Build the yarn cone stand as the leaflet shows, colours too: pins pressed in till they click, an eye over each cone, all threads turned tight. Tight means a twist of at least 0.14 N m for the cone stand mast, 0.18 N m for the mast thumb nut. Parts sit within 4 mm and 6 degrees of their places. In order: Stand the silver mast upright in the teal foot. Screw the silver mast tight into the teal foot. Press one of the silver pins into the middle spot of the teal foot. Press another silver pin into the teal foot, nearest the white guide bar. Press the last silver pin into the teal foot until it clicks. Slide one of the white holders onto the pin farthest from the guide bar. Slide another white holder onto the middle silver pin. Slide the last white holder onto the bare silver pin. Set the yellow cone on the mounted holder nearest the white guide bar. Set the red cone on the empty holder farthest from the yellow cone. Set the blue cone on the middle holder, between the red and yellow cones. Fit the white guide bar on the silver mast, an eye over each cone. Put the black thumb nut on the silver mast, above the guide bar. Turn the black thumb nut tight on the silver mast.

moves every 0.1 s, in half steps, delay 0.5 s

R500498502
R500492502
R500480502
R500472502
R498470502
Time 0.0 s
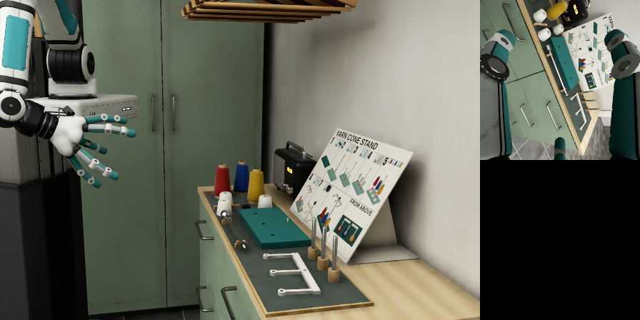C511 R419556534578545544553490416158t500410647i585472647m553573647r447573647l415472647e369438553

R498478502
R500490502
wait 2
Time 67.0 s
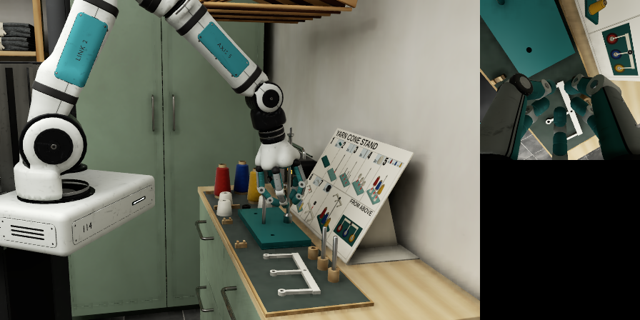C511 R527581520524597509540498409029t500478646i521493646m513518647r487518646l479493647e436457487

R514498477
hold
R498498498
hold
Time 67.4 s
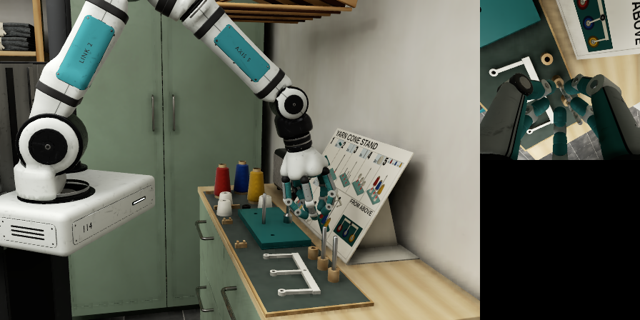C511 R541582503528596506543493410029t500478646i521493646m513518647r487518646l479493647e443460483

R498500498
R498510498
R498522498
R498532498
R498536498t500501500i499500500m498498500r501499500l502501500
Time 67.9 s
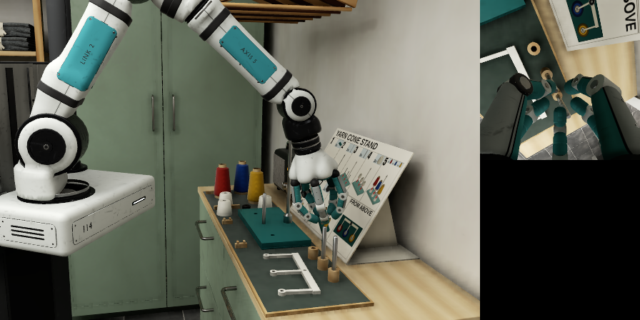C511 R545582498529596505544491411029t500478646i521493646m513518647r487518646l479493647e446461482

R498530498t500505500i496501500m497496500r503496500l505502500
R498520498m497495500
Rt500505500i496501500m496495500r503496500l505502500
Rt500505500i496501500m496495500r503496500l505502500
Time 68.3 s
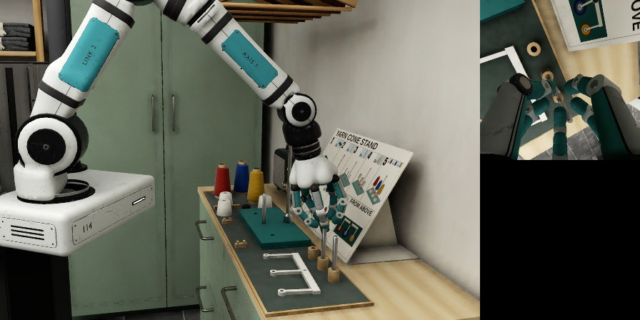C511 R545586498529596505544491410029t500478646i521493646m513518647r487518646l479493647e447462482

Rt500505500i496501500m496495499r503496500l505502500
Rt500505500i496501500m496495499r503496500l505502500
Rt500505500i495501500m496495500r503496500l506502500
Rt500503500i495502500m498497500r503496500l506502500
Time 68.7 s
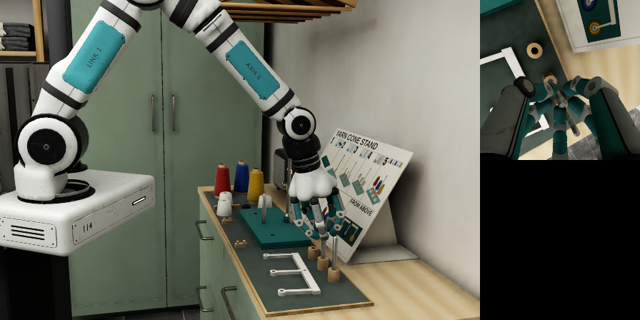C511 R545592498529596505544491410020t500482646i518494646m511515647r489515647l483494647e451464483

Rt500499499i495502500m500500499r504495499l501500499
Rt500499499i494502499r504494500
Rt500507497i492503495m493490494r505492495l511503494
Rt500518490i478507484m484479484r514481483l525508484
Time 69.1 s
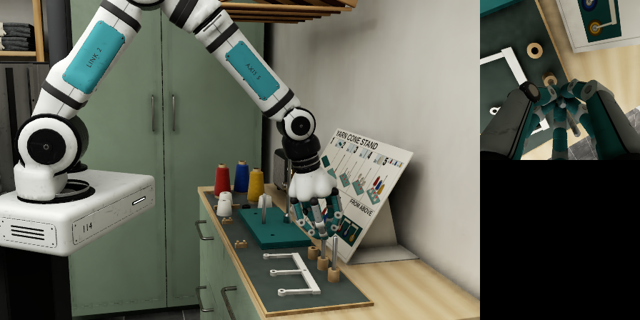C511 R545592498529596505544491410009t500488647i514495647m507510647r492511647l487496647e451464483

R498496498t500522486i473509478m481475478r517477476l530510478
R498478498t500521487m482476479r517478478l528509479
R496458503t500520487r516478479
R484446523500494502500t500521486i473509478m482474476r516476477l529509477
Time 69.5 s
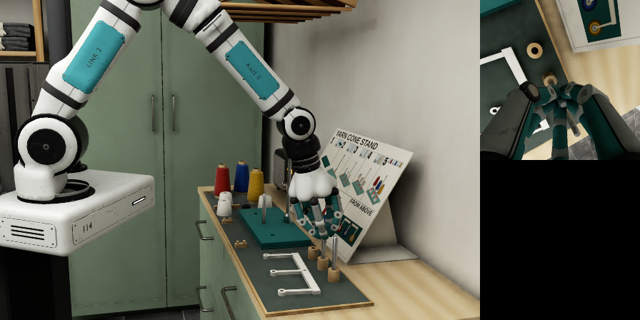C511 R545592498529596505544491410008t500487647i512496648m508510647r494508649l488496647e451464483

R468446547498486502500t500522485i471510477m481473475r517475476l531509476
R454466570499480504500t500524483i469510474m479471471r519473473l534509472
R444490584499478504500t500527480i467511470m477469467r520471469l536510468
R441504590499478504500
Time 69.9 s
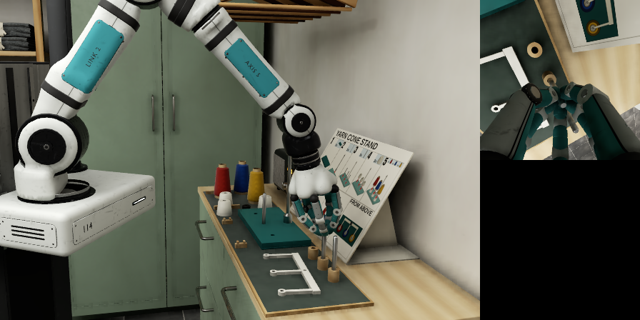C511 R545589498529596505544491410004t500490646i510497647m506508647r495508647l491498647e450463483

R441506590499478504500t500524483i470511474m479471471r518473473l534509472
R441510586499480506500t500527480i467511470m478469466r520471469l536510467
R444512582499480506500i467511471
R457514565501484504500
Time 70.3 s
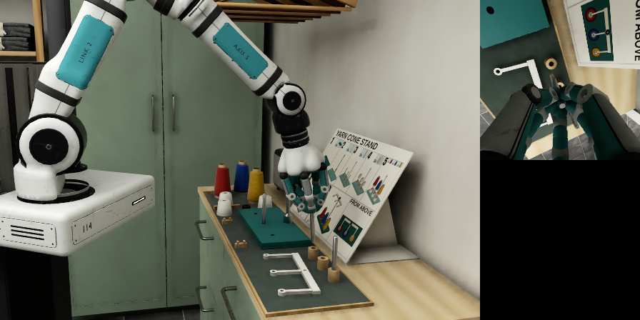C511 R537581510526596507554491416003t500490646i510496646m506508647r495508647l491498647e442459484

R472512544502488502500i468512471r520471470
R483506519
R492500503t500522485i474510479m481473475r516476478l531508476
R498498498t500520487i477509482m482476478r514479481l528507479
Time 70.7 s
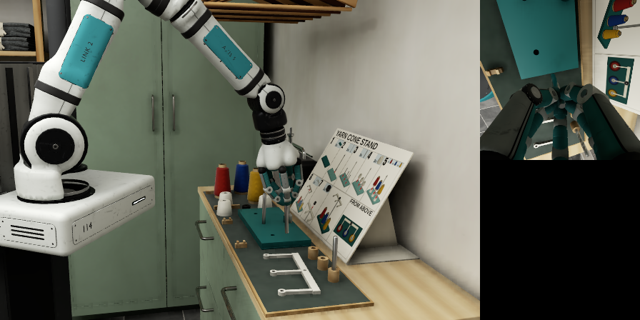C511 R524583530521597509566492426003t500490646i510496646m506508647r495508647l491498647e438459490

hold
R500500498500500502500
R500502498499500504500
R500504498497500507500
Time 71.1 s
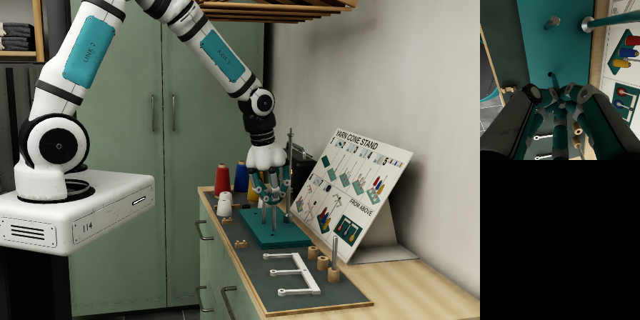C511 R519585538520597511572493431003t500490646i510497646m506507647r495508647l491498647e438459493

R500506500
R498508498500500502500t500521486m483475477r514479482l529507478
R498506498
R498506498
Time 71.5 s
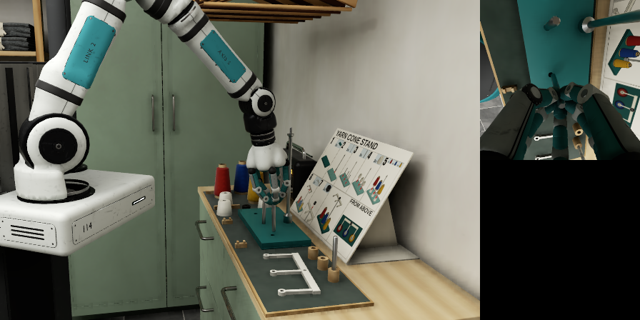C511 R519586538518598511572494431003t500490647i510497646m506508647r495508647l491497647e438459493

R498506498
R498508498
R498514498
R498518498t500523483i474510479m480472472r515477479l532508474
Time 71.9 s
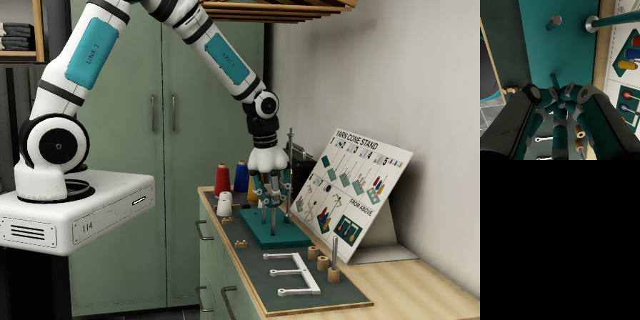C511 R519587538516598510572495431003t500490646i510497646m506508647r495508647l491497647e440460494

R498520498t500526481i471511476m479470468r517474475l535509470
R498524498t500528479i468512473m477468464r518472472l537510466
R498520498
Rt500526481i466511470m477469468r521471469l536511468
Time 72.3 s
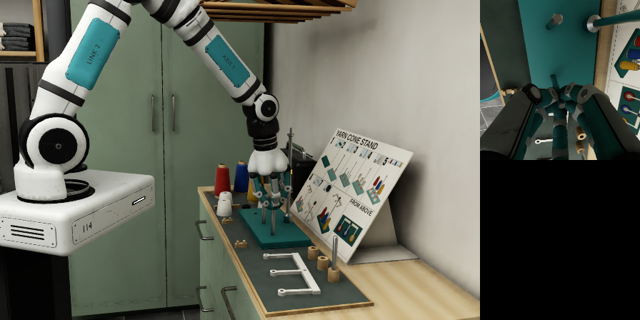C511 R519589538516598510572495431003t500490646i510497646m506508647r495508647l491497647e441461495

hold
hold
R498508498
R498502498t500520486i473509479m481476477r516476478l529508478
